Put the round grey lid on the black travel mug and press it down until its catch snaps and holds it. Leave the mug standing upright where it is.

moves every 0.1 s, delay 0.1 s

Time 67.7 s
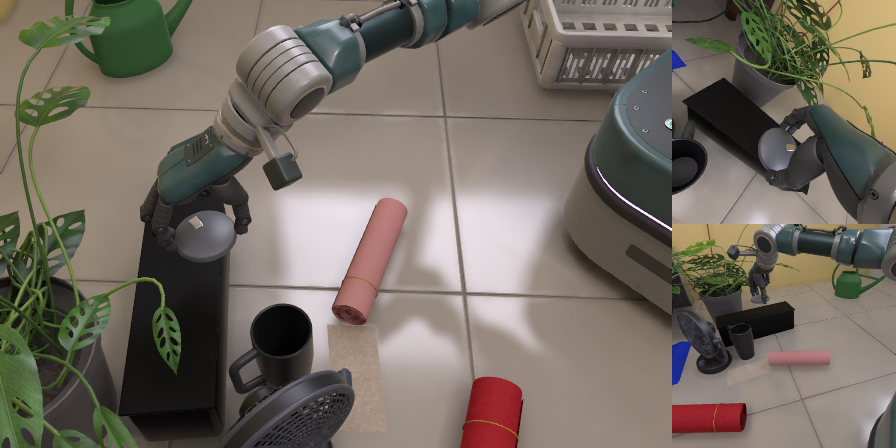C551 R465639357498600500402498478066t515507624i524587626m506588625r490541557l478541551e547596423

R537503462
R534503465
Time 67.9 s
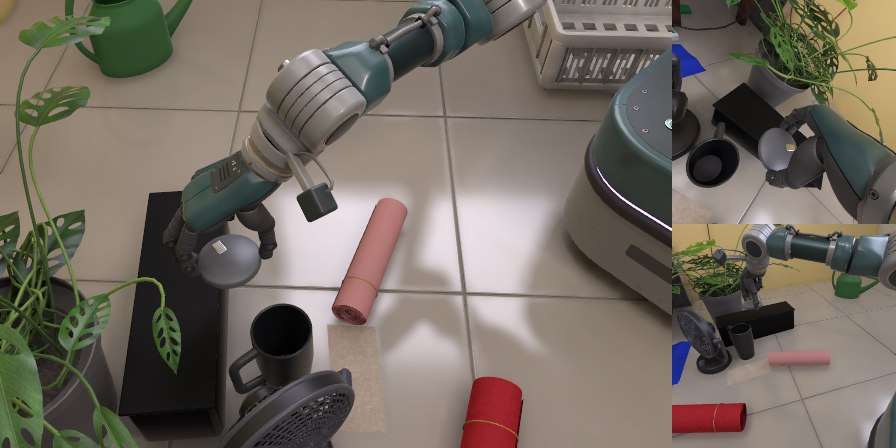C551 R473639349498600500402498478066t515507624i524587626m506588625r490542556l478542551e549599420

R528503471
R519501480
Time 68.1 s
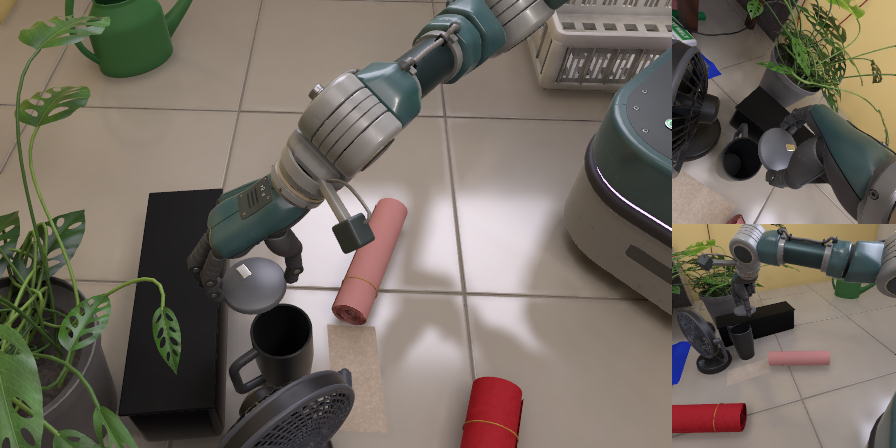C551 R480640341498600500402498478066t515507624i524587626m506588625r490543556l478542551e551601416

R510500490
R503499496
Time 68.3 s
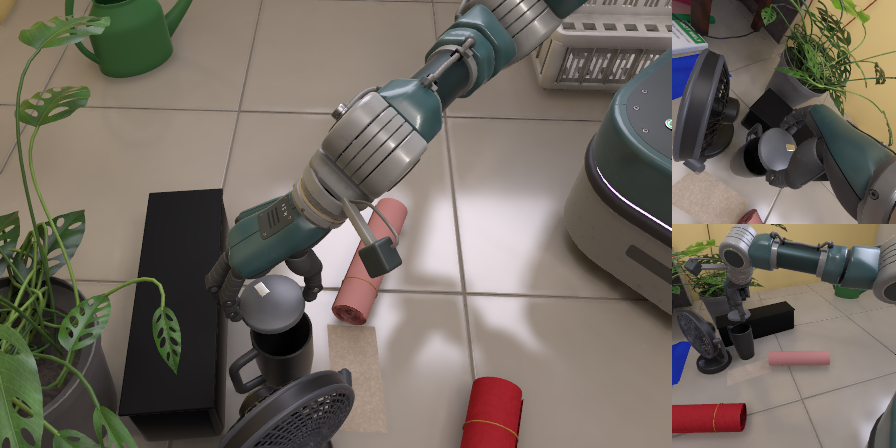C551 R484640337498600500402498478066t515507624i524587626m506588625r490543556l478542551e553603413

hold
hold
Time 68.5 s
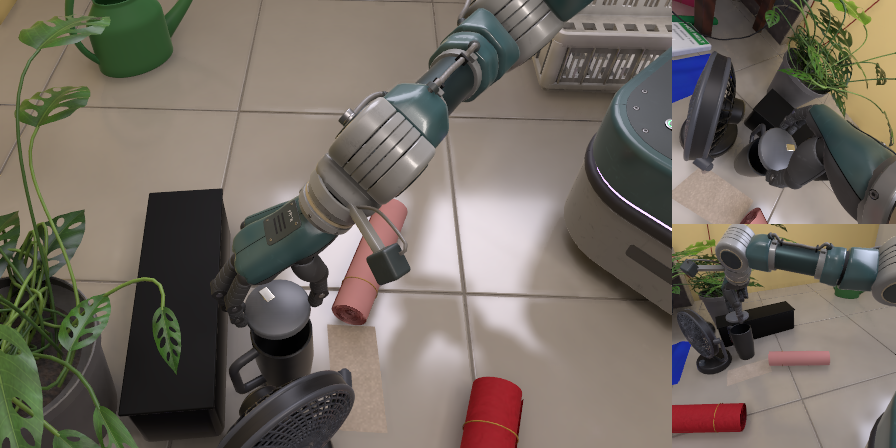C551 R485640336498600500402498478066t515507624i524587626m506588625r490543556l478542551e553603413

R501509501
R501518501
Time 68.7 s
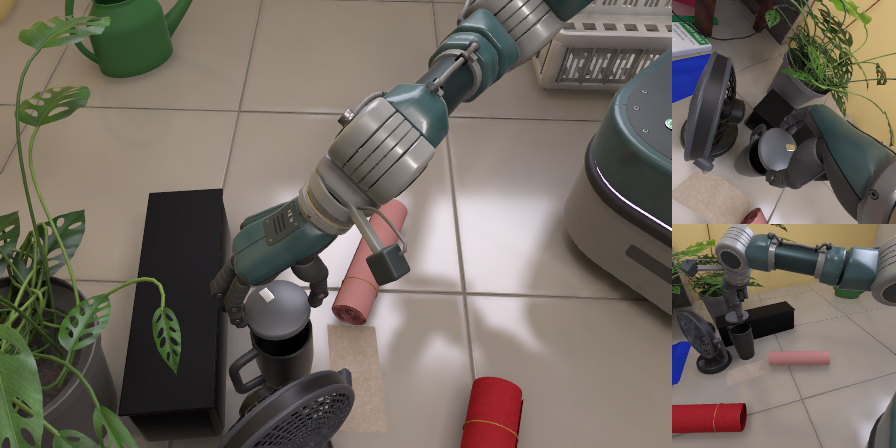C551 R485640336498600500402498478066t515507624i524587626m506588625r490543556l478542551e553603413

R501522501
R501519501
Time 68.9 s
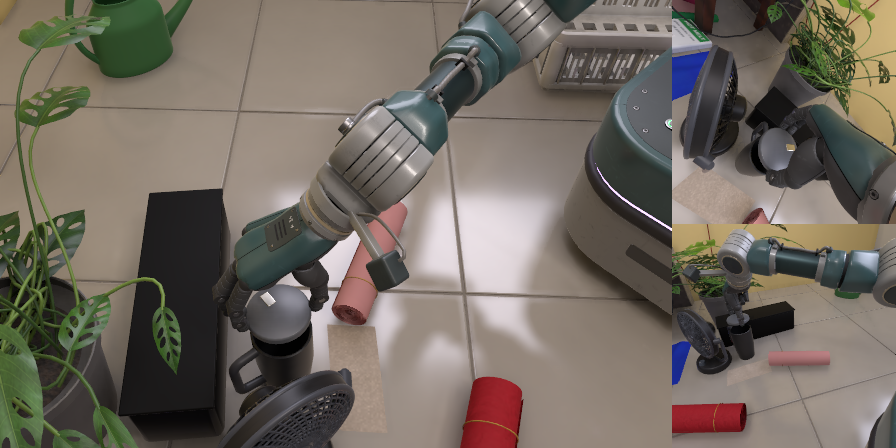C551 R485644336499600500402499478066t515507624i524587626m506588625r490543556l478542551e554604413

R501514501
R500509500
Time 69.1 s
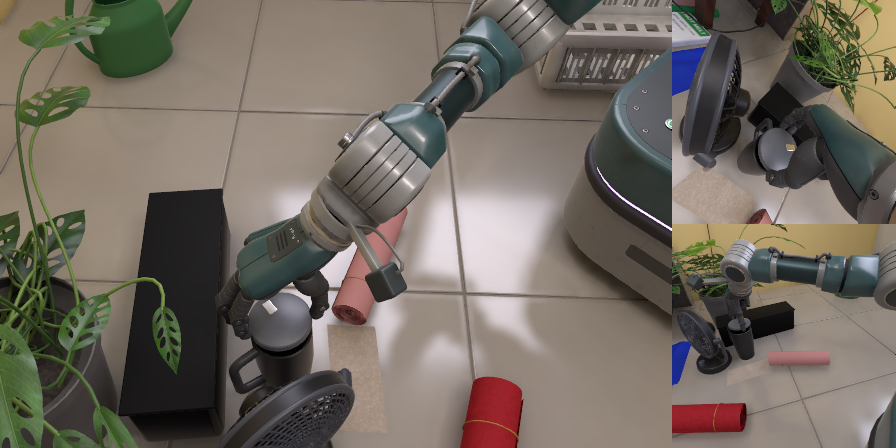C551 R485649336499600500402499478066t515507624i524587626m506588625r490543556l478542551e555604412

R500506500
R500506500
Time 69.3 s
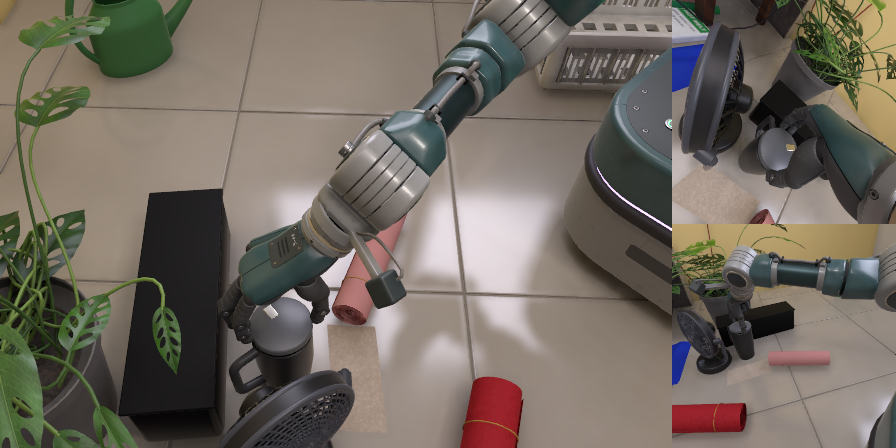C551 R485651336499600500403499478066t515507624i524587626m506588625r490543556l478542551e556605412

R501505500
hold
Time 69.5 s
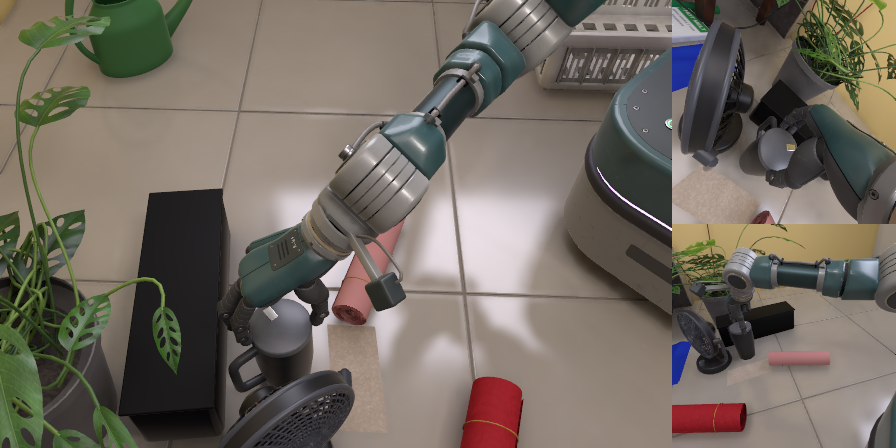C551 R485651336498600500403498478067t515506624i524587626m506588625r490543556l478542551e556605412

Rt502515500i499493500
hold
R501504501t502519499i499491500m500492499
R502505501t503532496i499486499m500487498r499500501l501500501
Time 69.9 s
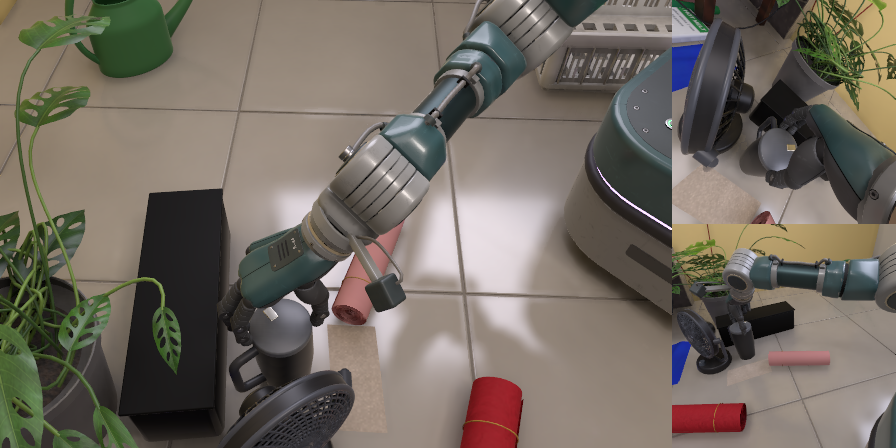C551 R485652336498600500403498478067t515506624i524587625m506587625r490543556l478542551e556605412

R502507502t504538494i498482499m500484498
R503508502t504540492i498481498m500482497
R503509502r500501499
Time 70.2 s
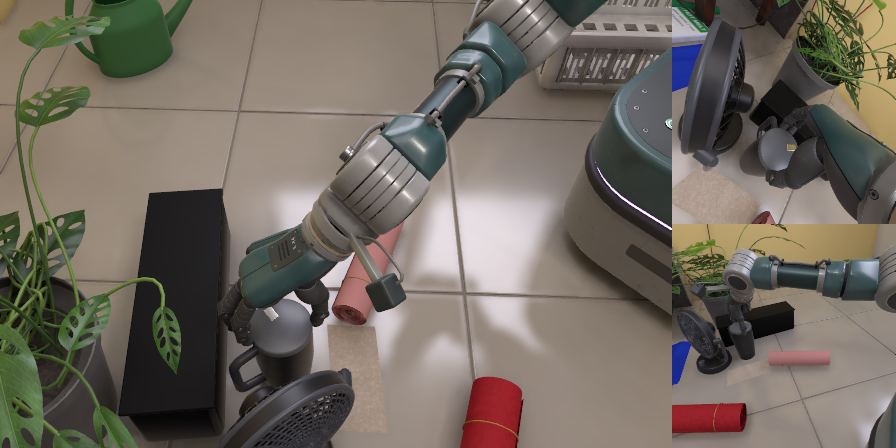C551 R485652336498600499403498478065t515506624i524586625m506587625r490543557l478542551e556605412

R503510502l500500499
R503512502i499480498
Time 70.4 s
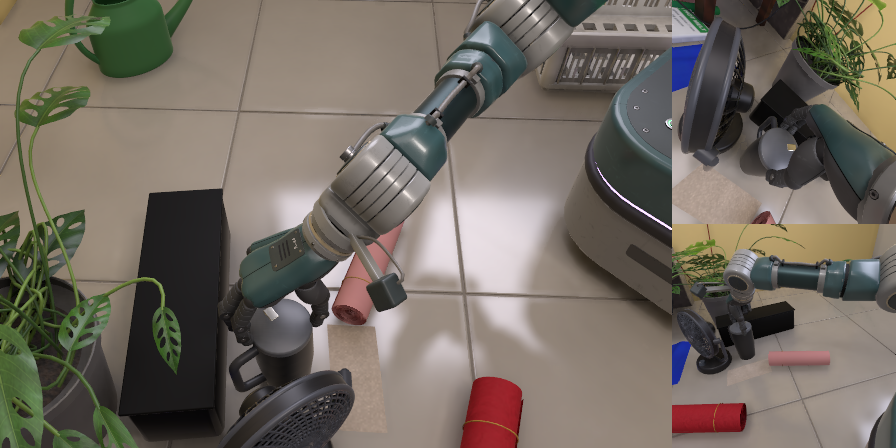C551 R485652336498600499403497478065t515507624i524587625m506587625r490543557l479542552e556605412

R503512502
R504514502t502539492i499481498
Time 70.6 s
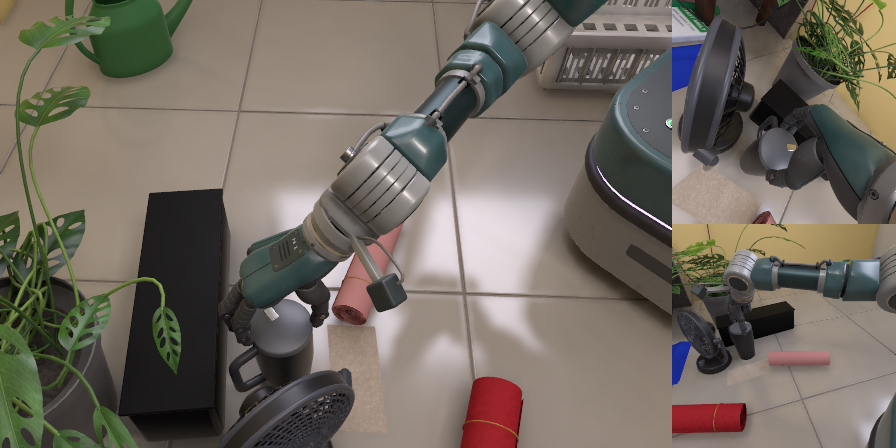C551 R485652336497600499403497478065t515507624i524586625m506587625r490543556l478542551e556605412

R504515502
R505516503
hold
Rt503538494i498482499
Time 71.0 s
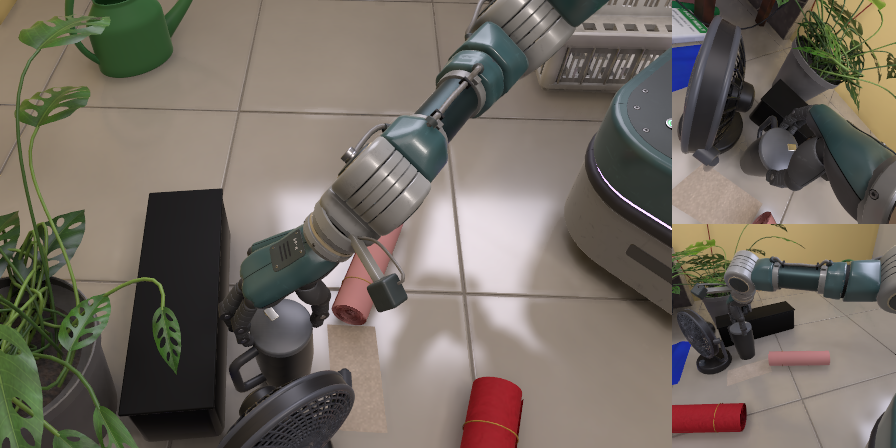C551 R485652336497600499403497478065t515507624i524586625m506587625r490543556l478542551e557605412

Rt503536494m500483498
hold
Rt502527497i499487500m500487499
R503512502t500509500i500495500m500496500
R502507501t500499500i500501500m500501500
R501503501t500499500i500501500
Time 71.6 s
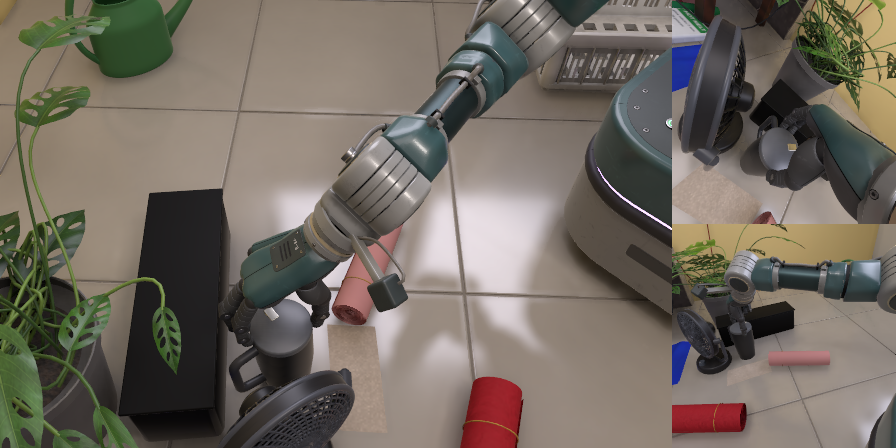C551 R485652336497600499403497478066t515506624i524587625m506588625r490543556l478542551e556605412

R500495500t500499500
R500492500t500504501i499498501m500499501r500497510l501497509
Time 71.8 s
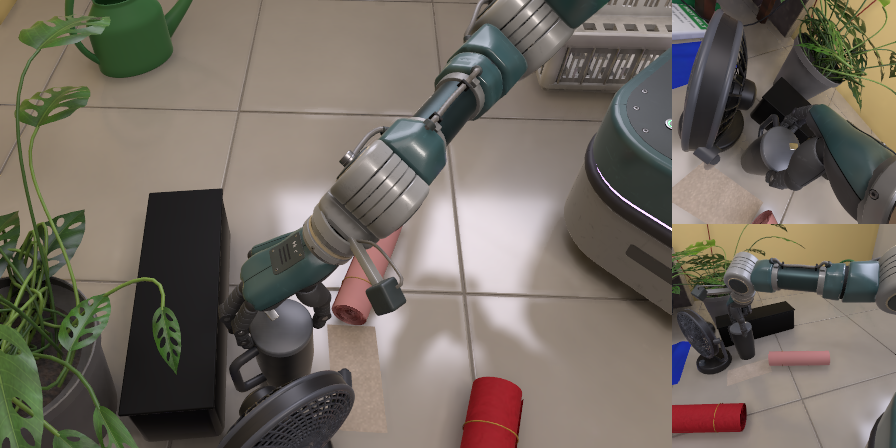C551 R486653336498600500403498478069t515505624i524589625m506589625r490543556l478542551e556605412

R500493499t500511500i499495500m500497500r500497509l501497508
R500495500t501516500i499493500m500494500r500499504l501499504
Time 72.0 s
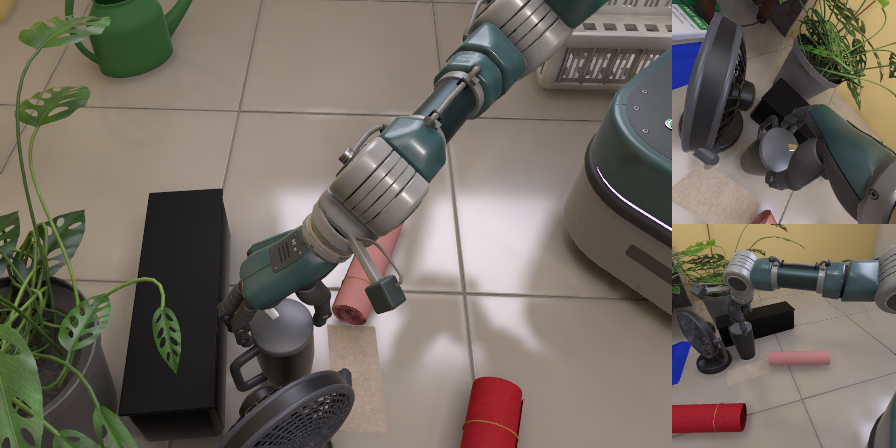C551 R486652336499600500403499478070t515504624i524588625m506589625r490542558l478541553e556605412

Rt501518499i500491500m500492499r500500497l501500497
R500497500t501517499r500500497l501500497
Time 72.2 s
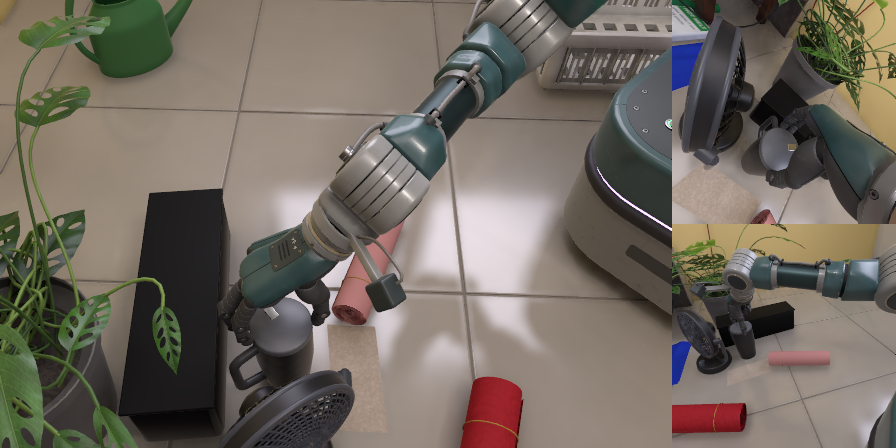C551 R486652336499600500402499478067t515507624i524588625m506589625r490541564l479539558e556605412

Rt501516499r500500497l501500498
Ri499491500r500501497l500501498
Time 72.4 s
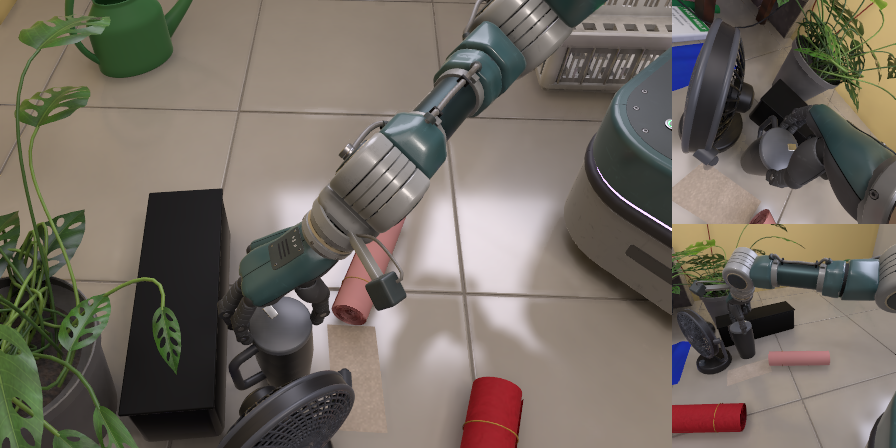C551 R486651336499600500402499478066t515507624i524588625m506589625r490540561l479539555e556605412

hold
hold
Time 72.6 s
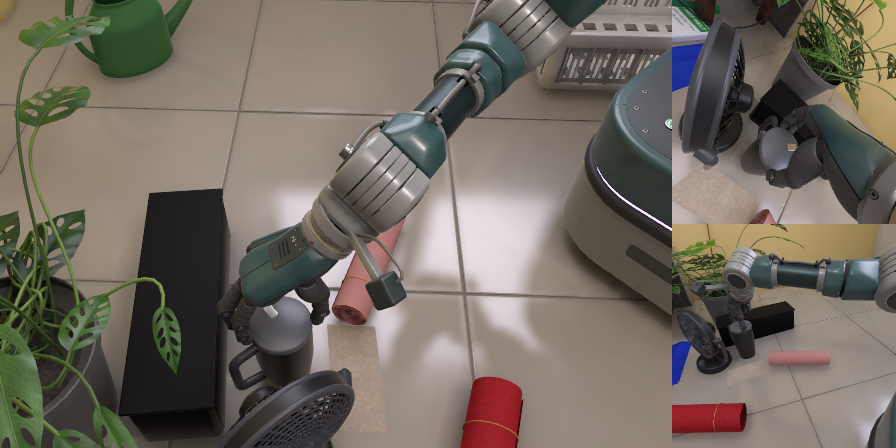C551 R486651336499600500402499478066t515507624i524588625m506589625r490541560l479539554e556605412

R500500500r500501498l500501498
R500502500
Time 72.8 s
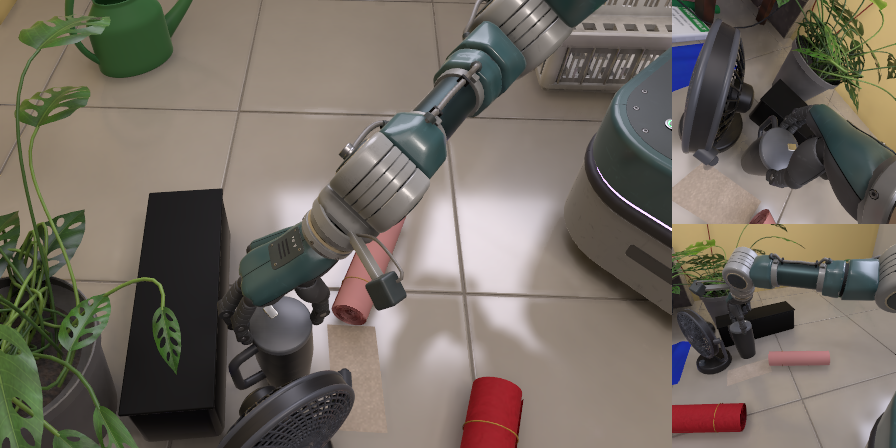C551 R486651336499600500402499478066t515507624i524588625m506589625r490541558l479540553e556605412

R500504500
R500504500r500501499l500501499
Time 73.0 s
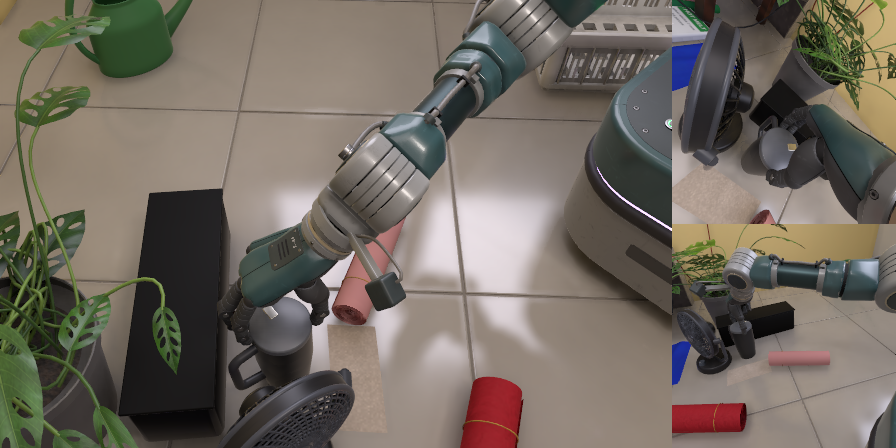C551 R485652336499600500403499478066t515507624i524588625m506589625r490542557l479541552e556605412

R501503500
hold
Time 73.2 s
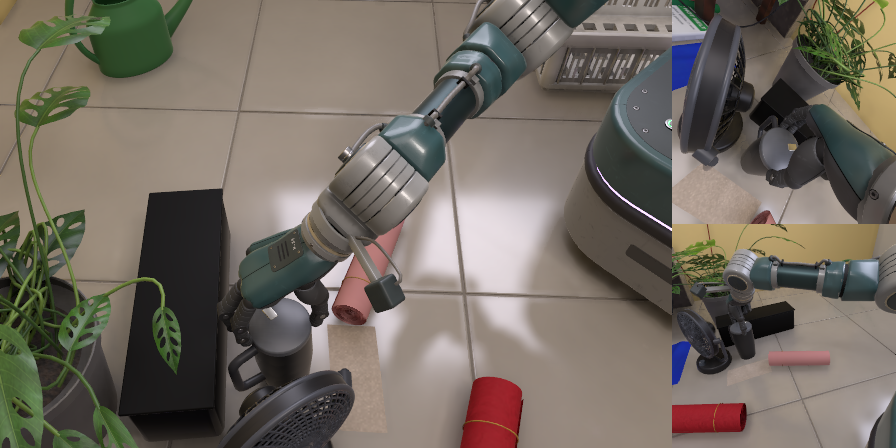C551 R485652336498600500403498478066t515507624i524588625m506589625r490542556l478541551e556605412

hold
Rt501508500i500496500m500496500
Rt501500500i501500500m500499500
R501502500t500499500i500501500m500501500
Rt500499500i500502500m500502500
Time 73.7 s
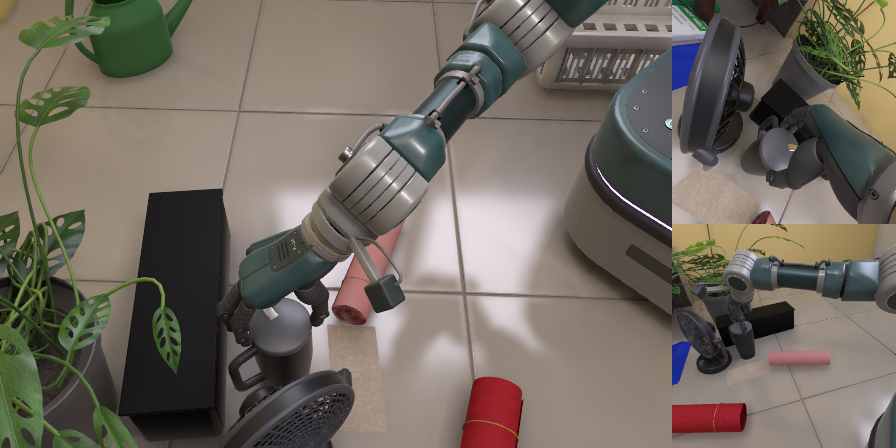C551 R485652336498600500402498478068t514506624i524588625m506589625r490543556l478542551e556605412

Rt500498500i499502500m500503500
Rt500498500i500503500m500503500
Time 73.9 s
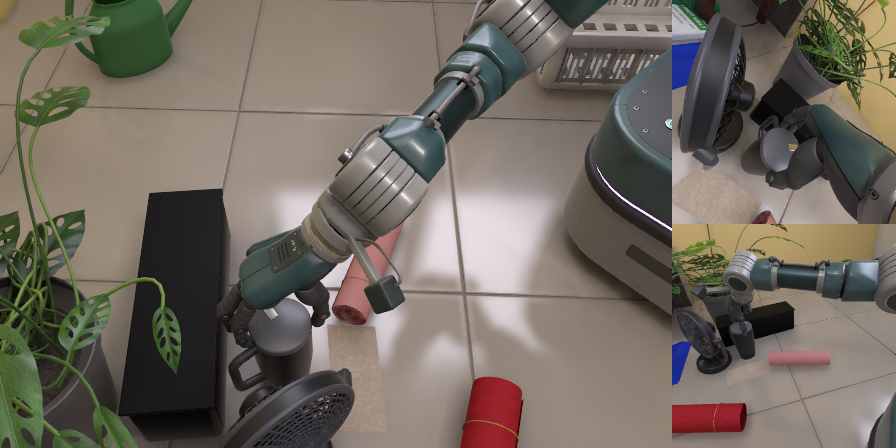C551 R485653336498600500403498478070t514505624i524589625m506590625r490543556l478542551e556605412

Rt500493500i500506500m500506500r500498503l500499503
Rm500504500r500497504
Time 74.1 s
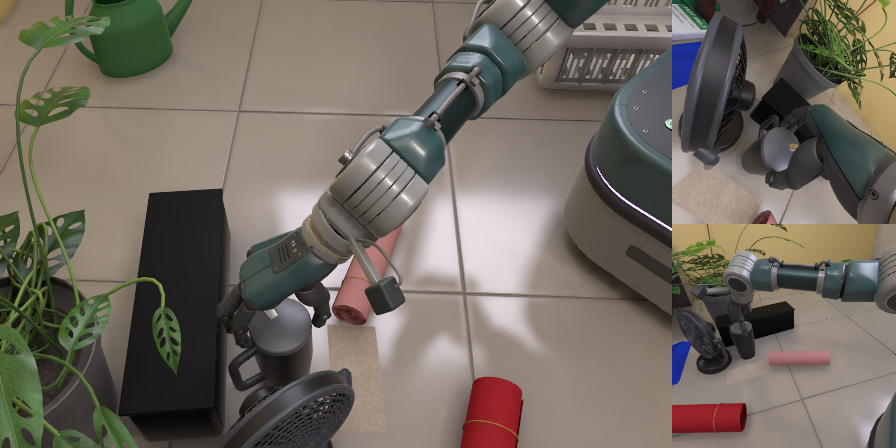C551 R485653336499600500403499478073t514504624i524591625m506592625r490543556l478542551e556605412

Rr500499506l501498506
Rr500500504l500499503
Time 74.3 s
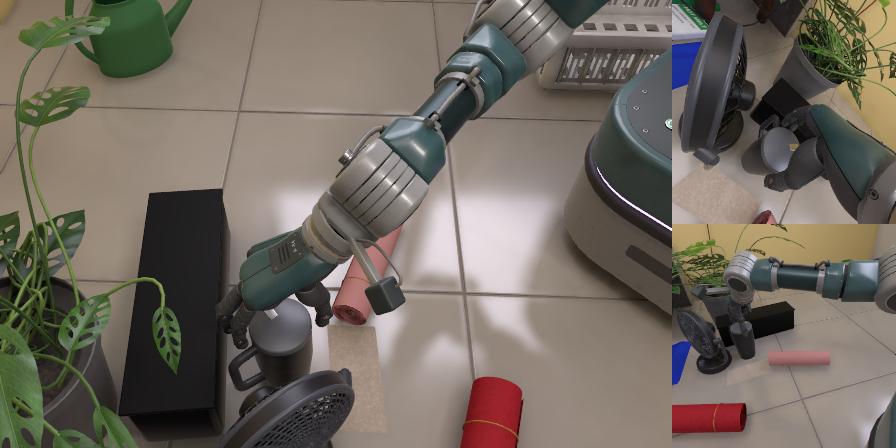C551 R485653336498600500403499478082t514499624i524595625m506596625r490541559l478541553e556605412

R500496500t501500500r500500502l500500503
R500490500r500500502l500500502
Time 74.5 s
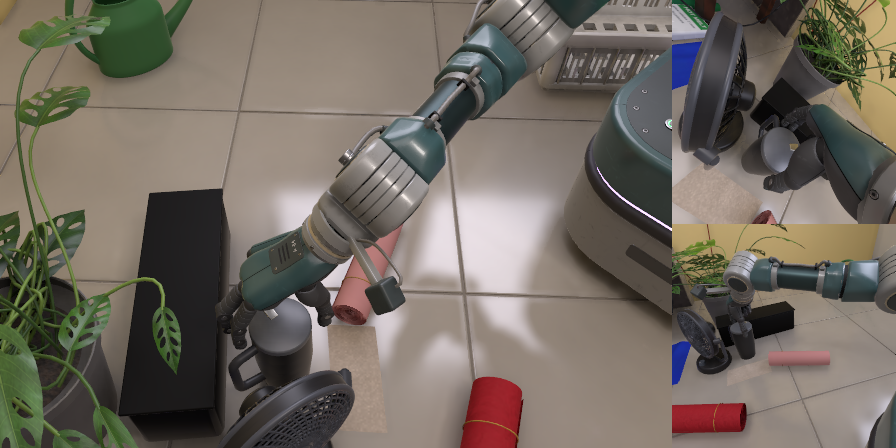C551 R485653336498600500403499478083t514497624i524596625m506596625r490541562l478540556e556605412

R500481500e493495504
R500472500r500500502
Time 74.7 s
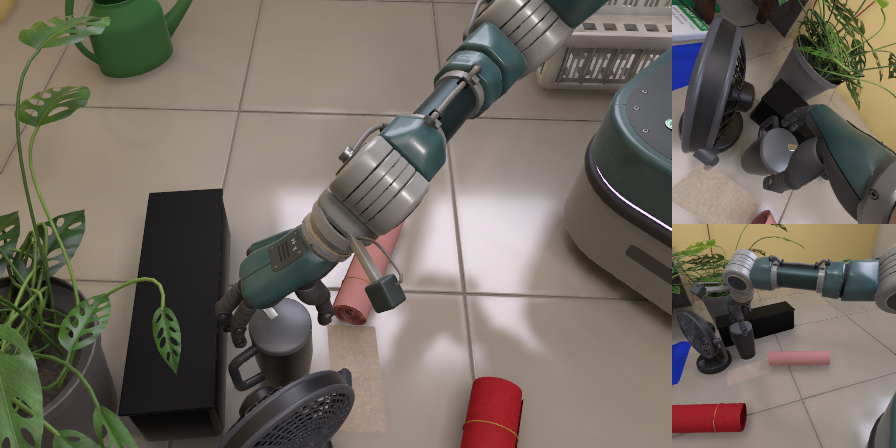C551 R485651336498600500402498478083t515498624i524596625m506596625r490540563l478540558e556605412

R500466500r500500502l501500501
R501462500
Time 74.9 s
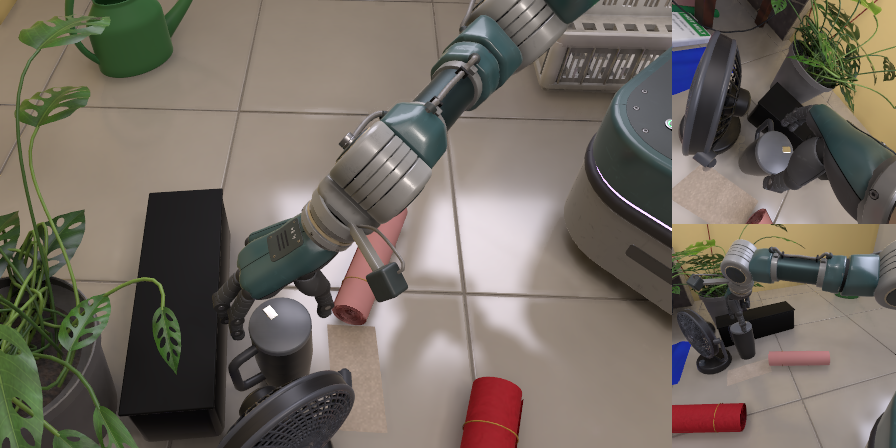C551 R485646336498600500402498478083t515498624i524596625m506596625r490541564l478540558e554604413

R501465500
R500473500l500499501
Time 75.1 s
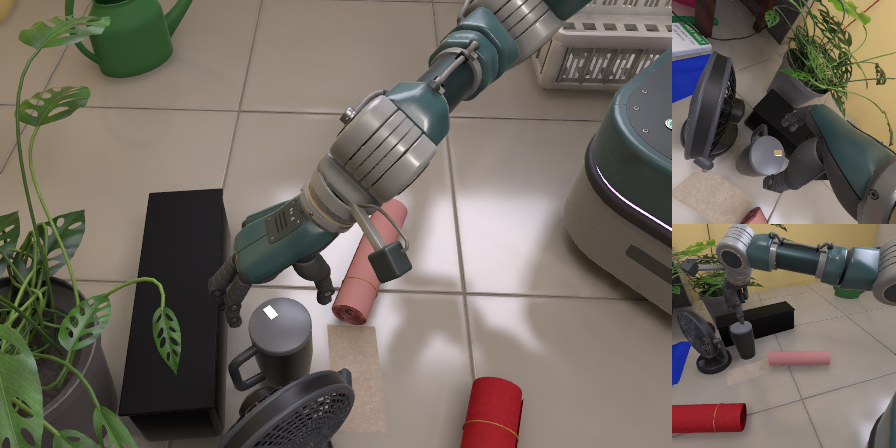C551 R486638336498600500402498478083t515498624i524596625m506596625r490540566l479540559e553602413

R500484500
R500493500
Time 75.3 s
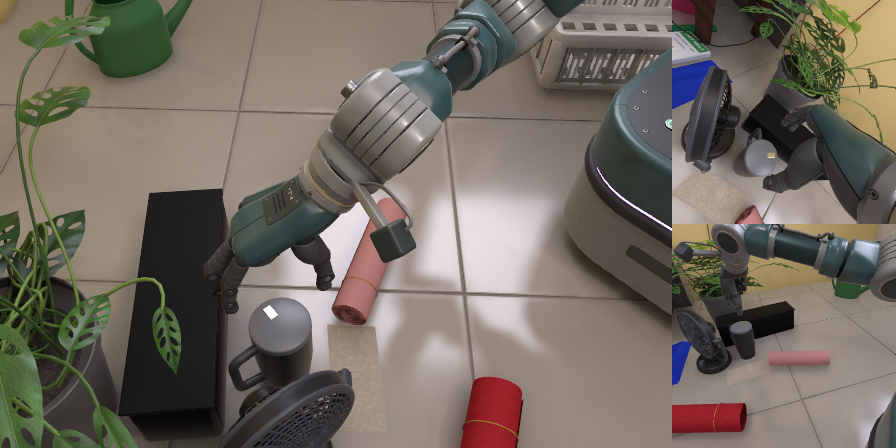C551 R485632336498600500402498478083t515498624i524596625m506596625r490541566l479539559e551601413

hold
hold
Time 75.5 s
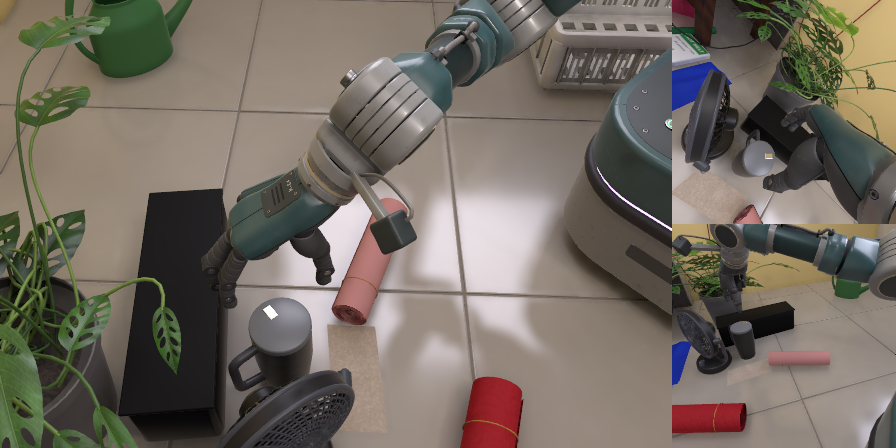C551 R485630336498600500402498478083t515498624i524596625m506596625r490540566l479539560e551601413

hold
hold
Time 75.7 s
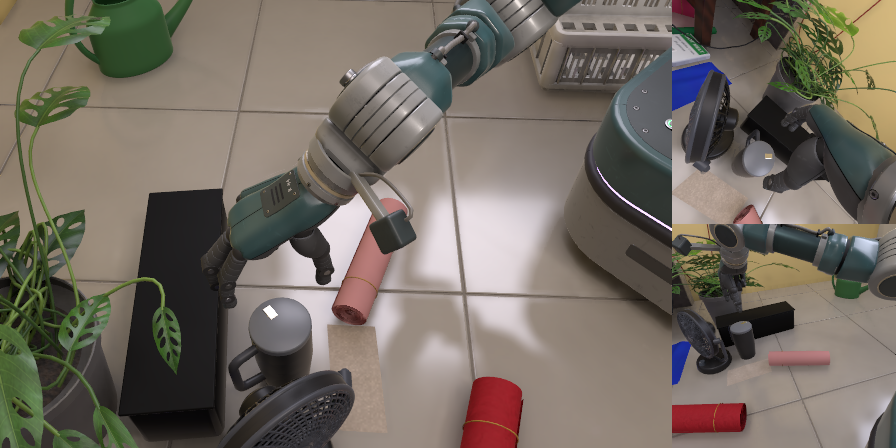C551 R485630336499600500402499478083t515498624i524596625m506596625r490540566l479539560e551601413

hold
hold
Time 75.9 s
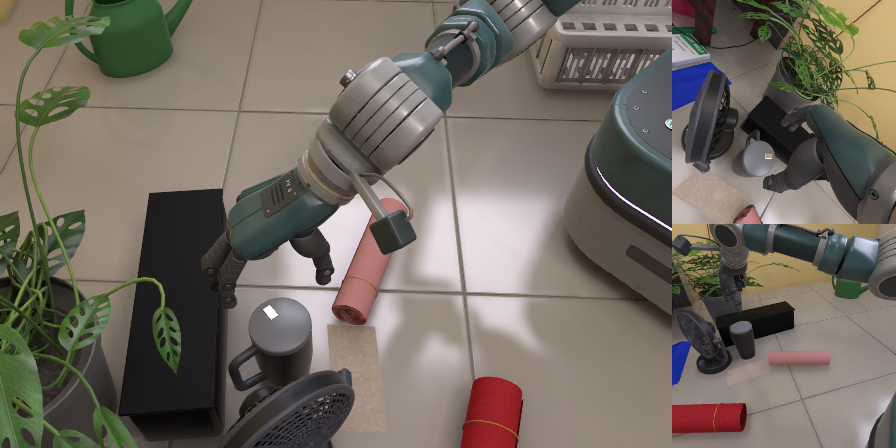C551 R485630336499600500402499478083t515498624i524596625m506596625r490540566l479539560e551601413

hold
hold
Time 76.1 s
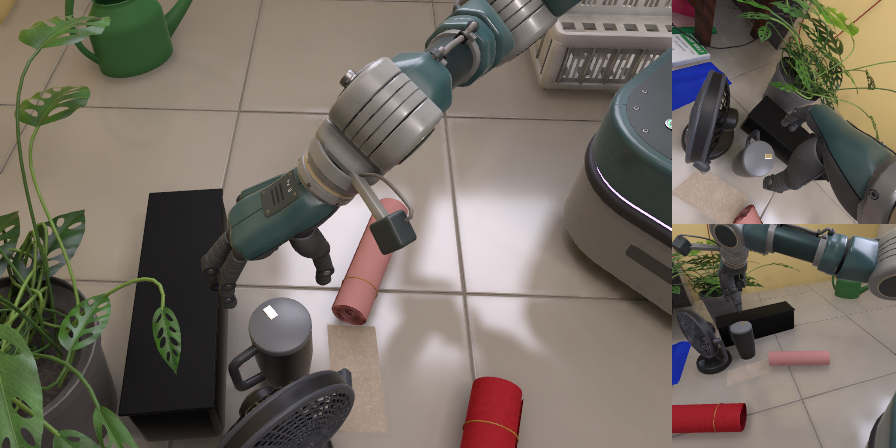C551 R485630336498600500402499478083t515498624i524596625m506596625r490540566l479539560e551601413

hold
hold
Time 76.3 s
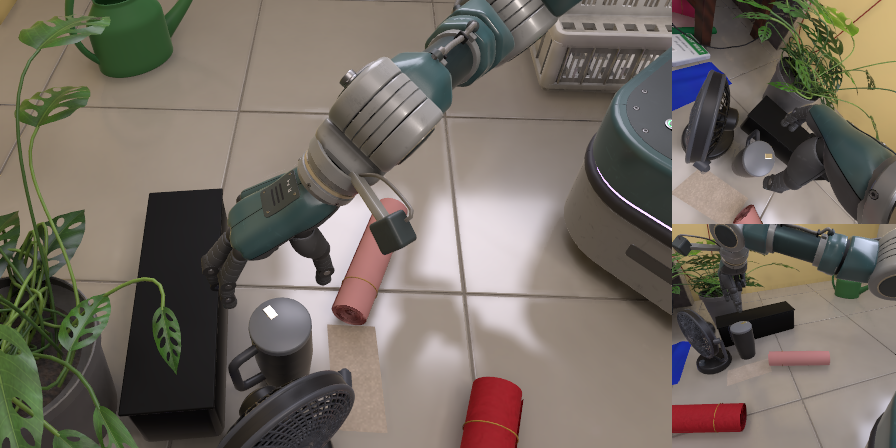C551 R485630336498600500402499478083t515498624i524596625m506596625r490540566l479539560e551601413

done
